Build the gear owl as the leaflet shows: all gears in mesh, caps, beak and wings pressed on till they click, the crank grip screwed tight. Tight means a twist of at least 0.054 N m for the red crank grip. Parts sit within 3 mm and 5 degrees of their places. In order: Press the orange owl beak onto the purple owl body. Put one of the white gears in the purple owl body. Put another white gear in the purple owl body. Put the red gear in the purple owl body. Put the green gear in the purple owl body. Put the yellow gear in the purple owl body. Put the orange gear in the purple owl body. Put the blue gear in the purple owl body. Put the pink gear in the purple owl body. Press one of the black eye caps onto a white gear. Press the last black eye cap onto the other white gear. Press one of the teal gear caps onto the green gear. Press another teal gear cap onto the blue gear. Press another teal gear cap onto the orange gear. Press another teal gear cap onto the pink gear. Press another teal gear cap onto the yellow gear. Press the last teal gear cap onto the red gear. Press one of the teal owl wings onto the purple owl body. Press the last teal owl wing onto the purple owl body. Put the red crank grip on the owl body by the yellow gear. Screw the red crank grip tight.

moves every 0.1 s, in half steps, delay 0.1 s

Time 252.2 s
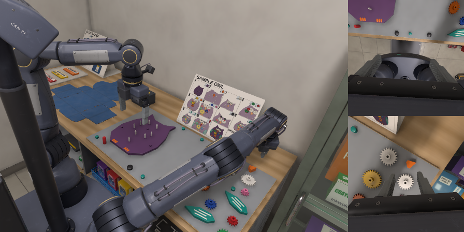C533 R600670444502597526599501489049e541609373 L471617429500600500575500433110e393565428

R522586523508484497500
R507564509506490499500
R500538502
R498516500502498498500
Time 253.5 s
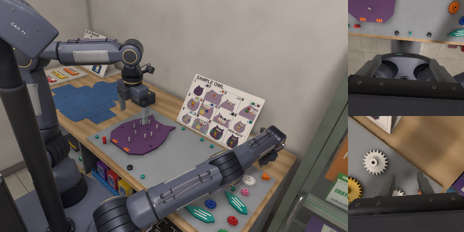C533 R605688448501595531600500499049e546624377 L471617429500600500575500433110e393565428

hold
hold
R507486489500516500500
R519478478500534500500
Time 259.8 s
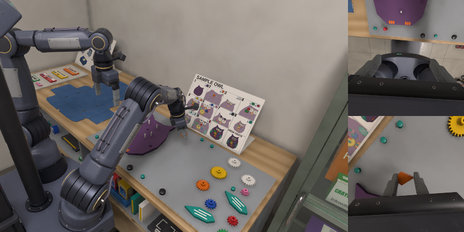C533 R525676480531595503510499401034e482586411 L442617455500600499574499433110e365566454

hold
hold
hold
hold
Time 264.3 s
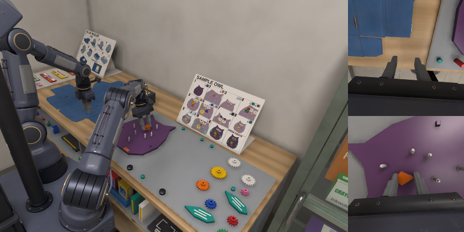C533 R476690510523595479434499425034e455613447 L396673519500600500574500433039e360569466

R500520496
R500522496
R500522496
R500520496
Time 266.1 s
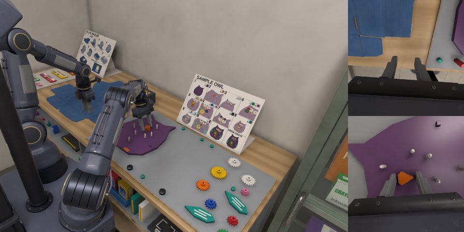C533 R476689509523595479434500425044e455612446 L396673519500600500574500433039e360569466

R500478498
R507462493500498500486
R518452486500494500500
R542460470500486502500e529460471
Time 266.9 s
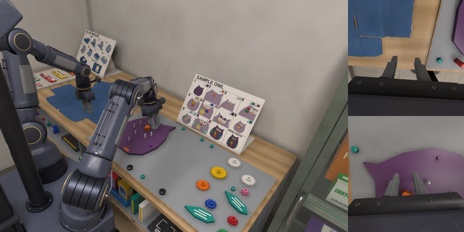C533 R491680500525595484447499415030e463600437 L396673519500600500574500433039e360569466

R594498436502474502500
R591498438500474500500
R591500438500474502500
R594498436502474502500
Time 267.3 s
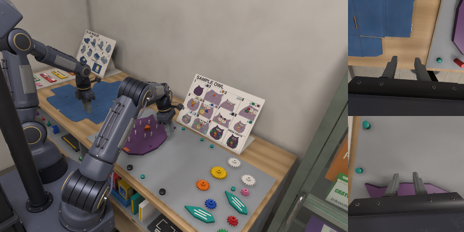C533 R510680487527596489464499407030e473592426 L396673519500600500574500433039e360569466

R594498436502474502500
R589498437500474502500
R591498438500474502500
R591498440502476502500
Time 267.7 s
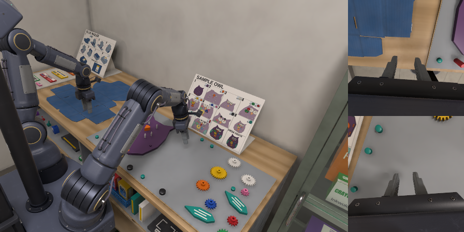C533 R530680475526596494482499402030e483589415 L396673519500600500574500433039e360569466

R594500436502474502500e552506447
R591500438500474502500e550510449
R594498436500474502500
R591498438500474502500
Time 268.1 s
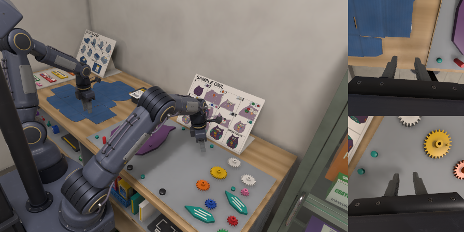C533 R549681462525597500500500400030e493590405 L396673519500600500574500433039e360569466

R589500437500474502500
R589498437500474502500
R589498437500474502500
R589500437500474502500
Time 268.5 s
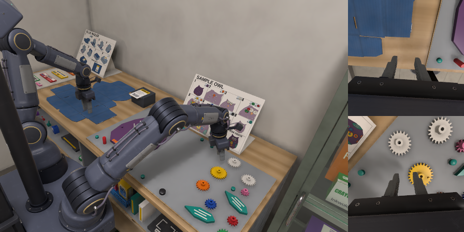C533 R568680450523597504519500402030e502594396 L396673519500600500574500433039e360569466

R589500439500474502500
R589500437500474502500
R587504437500474502500
R572518448500478500500
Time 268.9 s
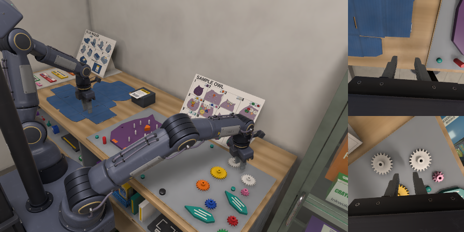C533 R587681437520598508536500407030e511603390 L396673519500600500574500433039e360569466

R550532463500482500500
R524534483500488500500
R507520495
R500508500
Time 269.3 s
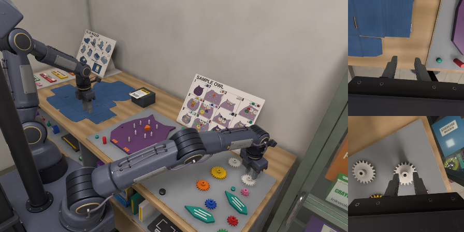C533 R596687430518598510547500412030e517614388 L396673519500600500574500433039e360569466

hold
R498498500
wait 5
R496496502
hold
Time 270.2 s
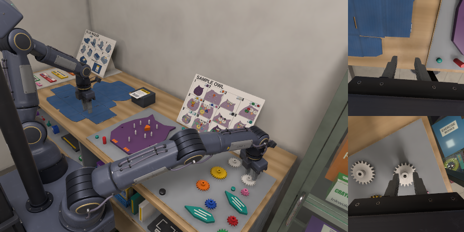C533 R597687431518598510547500412030e518615388 L396673519500600500574500433039e360569466

hold
hold
R498514500
R498530502
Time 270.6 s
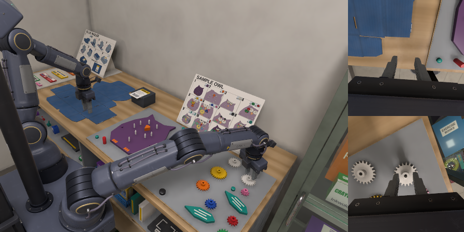C533 R596687431518598510547500412030e518614389 L396673519500600500574500433039e360569466

R498532502
R498520500500500498500
hold
hold
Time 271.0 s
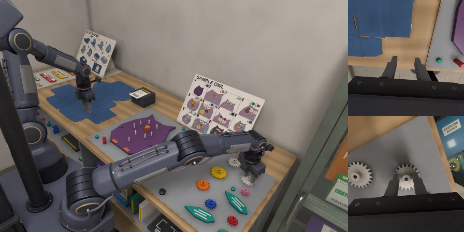C533 R596693431519598510547500412030e518616389 L396673519500600500574500433039e360569466

hold
R498498500500500500470
hold
hold
R498498498
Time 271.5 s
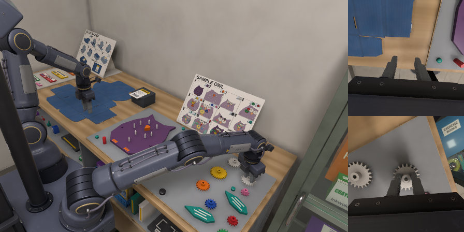C533 R596693431519598510547500412018e518616389 L396673519500600500574500433039e360569466

hold
hold
R498492500
R498482500
R494462503
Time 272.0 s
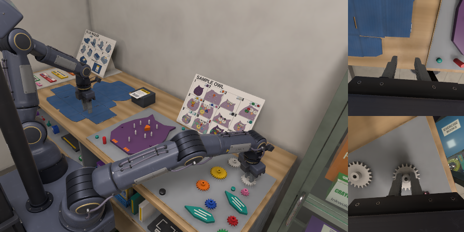C533 R596692431519598510547500412018e518616389 L396673519500600500574500433039e360569466

R487442509
R467434523500502500500
R441440544
R421458560500502500500e465444508
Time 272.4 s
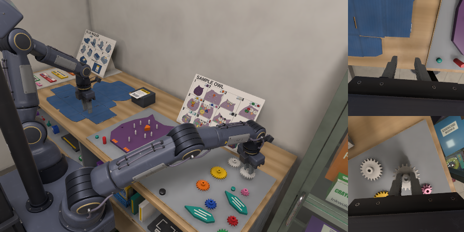C533 R592682434519598510546500411018e516610389 L396673519500600500574500433039e360569466

R410476568500502500500e466452512
R408492570500504502500
R407496572
R407498572500502500500
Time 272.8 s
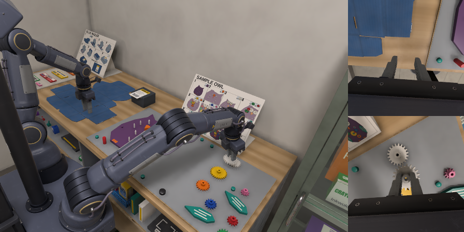C533 R574677449519598509544500410018e508600391 L396673519500600500574500433039e360569466

R407498572500502500500
R410498570
R410498568500502500500
R405498572502502500500
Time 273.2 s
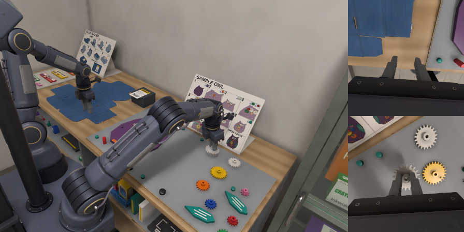C533 R556677464519598509543500410018e501594398 L396673519500600500574500433039e360569466

R407498572502504500500
R410498570
R410498568500502500500
R408498570500502500500
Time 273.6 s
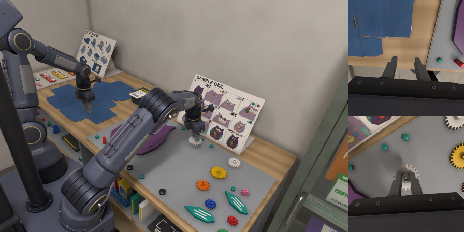C533 R537677479519598509541500409018e494592406 L396673519500600500574500433039e360569466

R407498572
R407498572500502500500e468514553
R410498570
R407500572502502500500
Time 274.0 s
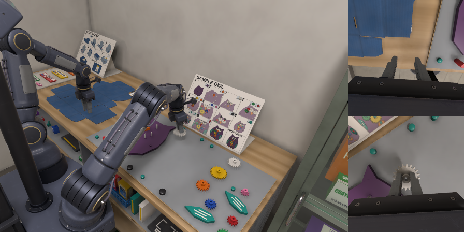C533 R518677494520598508539500408018e486592417 L396673519500600500574500433039e360569466

R407498572502504500500
R410498570
R410498570500502500500
R412500569500502500500
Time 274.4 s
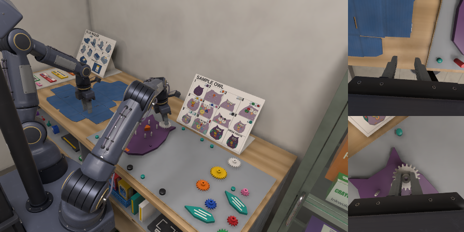C533 R499677509520598508538500407018e477597428 L396673519500600500574500433039e360569466

R412500569
R421506560502502500500
R439518544
R465524524
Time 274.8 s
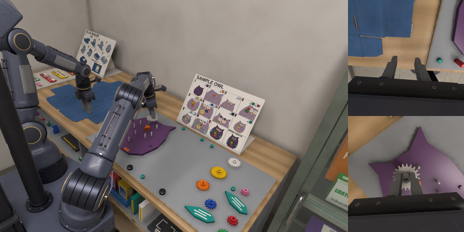C533 R482678522520598508536500407018e466605440 L396673519500600500574500433039e360569466

R487518511
hold
hold
R500498496
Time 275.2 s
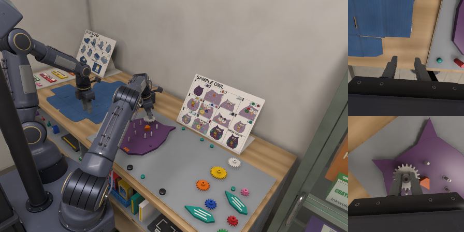C533 R479682525520598508536500407018e463609443 L396673519500600500574500433039e360569466

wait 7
R503498494
hold
R502498496500502500500
hold
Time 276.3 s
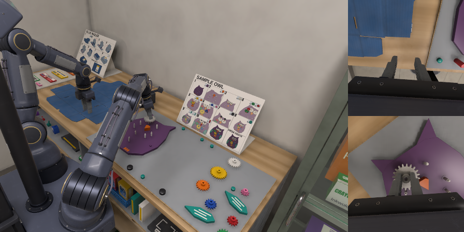C533 R479681525520598508536501407018e463608443 L396673519500600500574500433039e360569466

hold
R498500496498500500500
R497504494
R496510496
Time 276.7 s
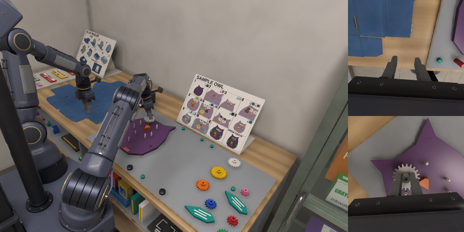C533 R479682524520598507535499406018e463609443 L396673519500600500574500433039e360569466

R498512496
R500514498
R500514496
R500510496
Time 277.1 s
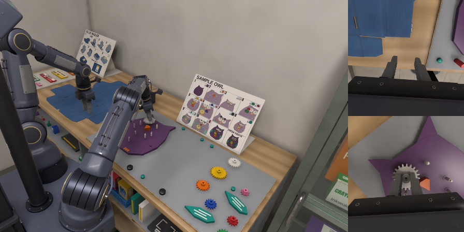C533 R479685524520598507535499406018e463610443 L396673519500600500574500433039e360569466

hold
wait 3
R500508498500498500500
R500516498
R500518496
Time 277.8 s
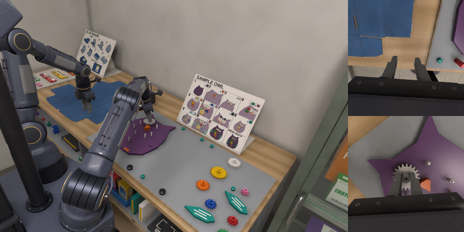C533 R479686524520598507536500407018e463610444 L396673519500600500574500433039e360569466

R500510496502500500510
R500504496502500500508
hold
hold
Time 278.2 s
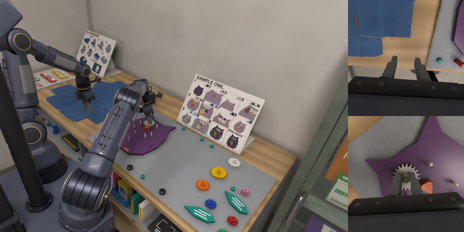C533 R479689524520598508536500407018e464611444 L396673519500600500574500433039e360569466

hold
hold
R498496498
R498482498
R500466496500500500504
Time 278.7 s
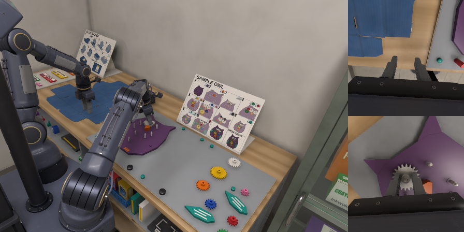C533 R479689524520598508536500407026e464611444 L396673519500600500574500433039e360569466

R511452491
R524448483
R554458464500498500500
R583478445e555464456
